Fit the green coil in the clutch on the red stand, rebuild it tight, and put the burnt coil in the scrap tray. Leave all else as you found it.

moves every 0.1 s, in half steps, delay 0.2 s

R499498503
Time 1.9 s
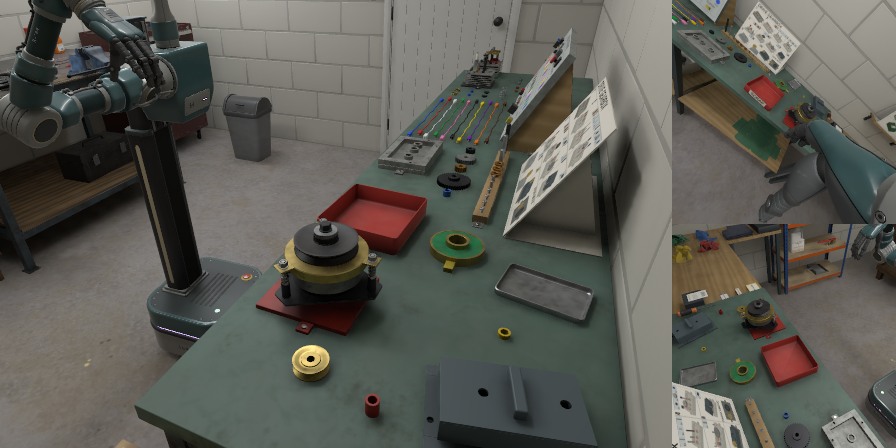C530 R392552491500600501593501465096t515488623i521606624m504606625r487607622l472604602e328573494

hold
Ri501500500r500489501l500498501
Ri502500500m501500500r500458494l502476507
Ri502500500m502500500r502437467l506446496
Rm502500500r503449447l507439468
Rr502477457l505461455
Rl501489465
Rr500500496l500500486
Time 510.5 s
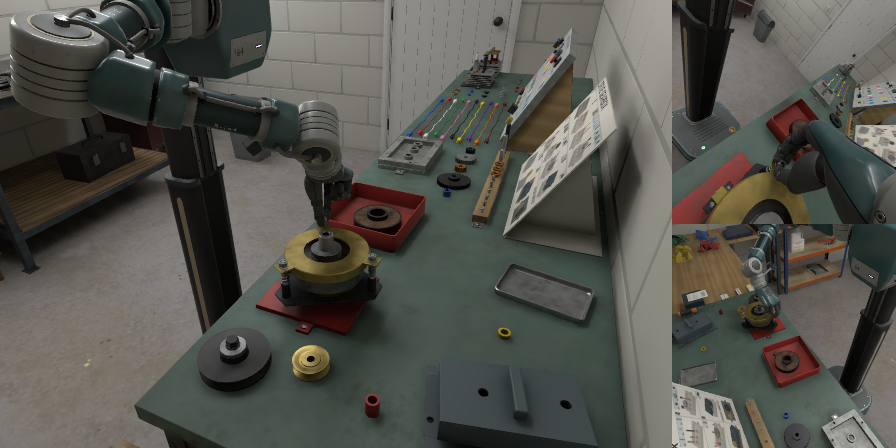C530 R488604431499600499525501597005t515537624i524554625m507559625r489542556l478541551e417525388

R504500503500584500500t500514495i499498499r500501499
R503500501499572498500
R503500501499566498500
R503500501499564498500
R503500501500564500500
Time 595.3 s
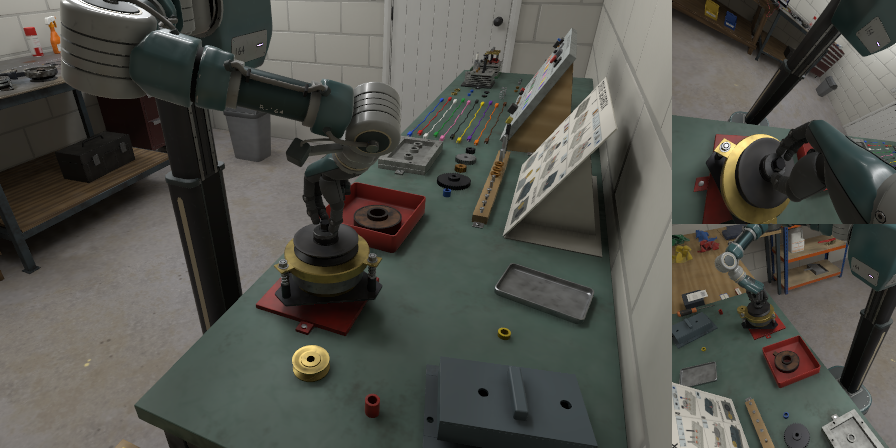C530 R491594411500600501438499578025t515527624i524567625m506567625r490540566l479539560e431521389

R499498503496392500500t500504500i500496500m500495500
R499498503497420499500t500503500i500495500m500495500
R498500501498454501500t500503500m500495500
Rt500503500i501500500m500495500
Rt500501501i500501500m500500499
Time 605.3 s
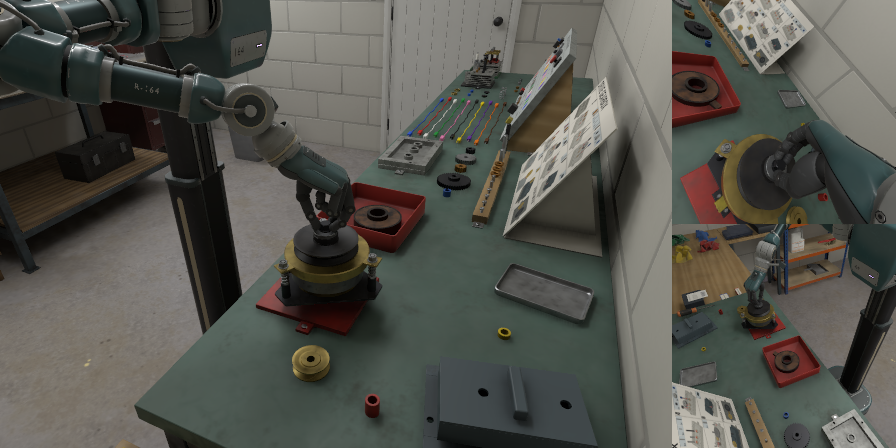C530 R491595411499600500600501497012t513532624i524558625m506560626r489543556l478541551e390520393

R500500504498584501500e551506482
R500500504501602502500
R502500504501618502500
R502500504499628503500e641516482
R502500504499630503500
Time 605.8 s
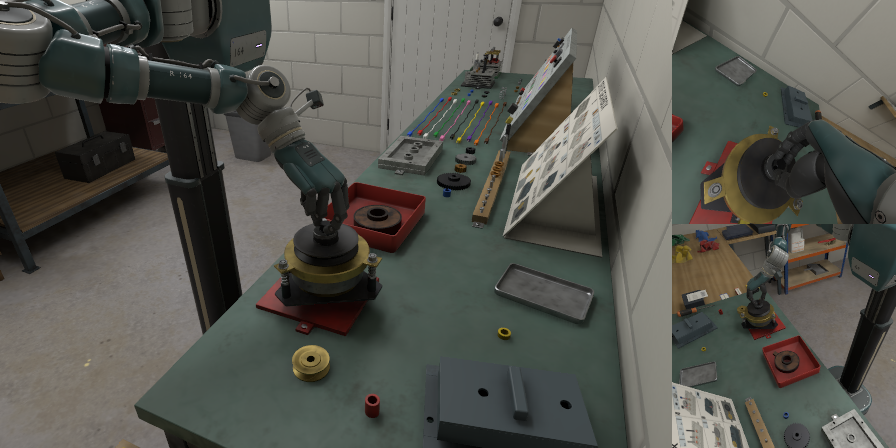C530 R491595411500600501570500429011t514533624i524558625m506560625r489543556l478541551e400521390

R502498504499630503500
R502498504499622503500t502509497i499497499m500493497e603522510
R500498504499594503500t501502500i500499500m500498500
R500498504499562503500t501499500i500501500m500501500
R497498504501530502500t500498500i500502500m500501500
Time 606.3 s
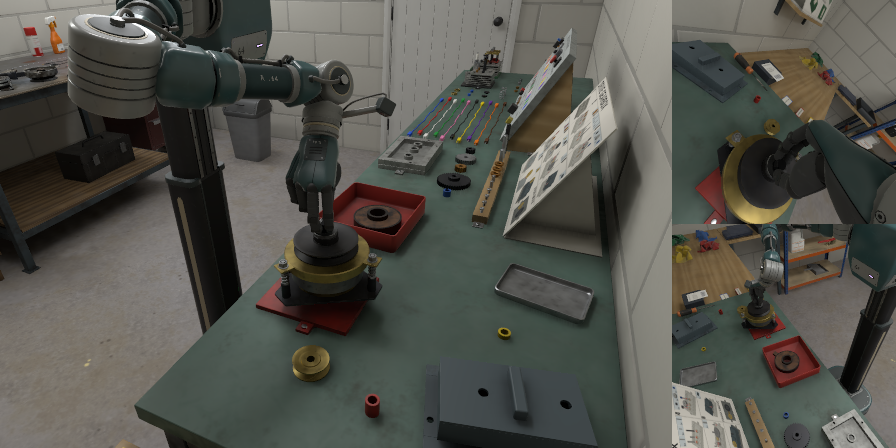C530 R491595411500600500472500404011t514533624i524558624m505560625r489543556l478541551e431526389

Rt500497500i500503500m500502499
Rt500497500i500503500m500502499
R499500503500494500500t500497500i500504500m500503499
R499500503500476500500i500504500m500502500
R499500503500452500500m500502500r500499502l500500501
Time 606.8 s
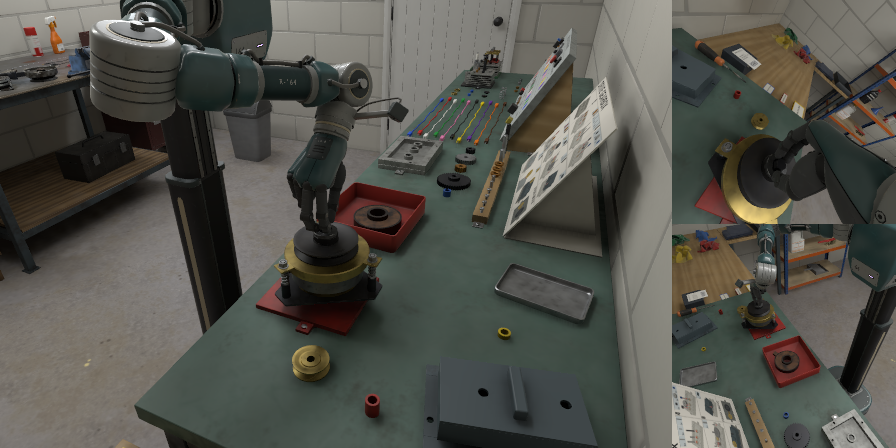C530 R491594411500600500454500411018t514530624i524561625m505563625r489543556l478541551e437528390

R497498504500416500500t501499501i500502501r500498503
R497498504500388500500t501499501i500502501m501502501r501497504l501498505e407472488
R496498502500374500500r500499506l501499503
R497498504499372498500t501499500m501501500l501497504
R497498504499374498500r500500504l501498503
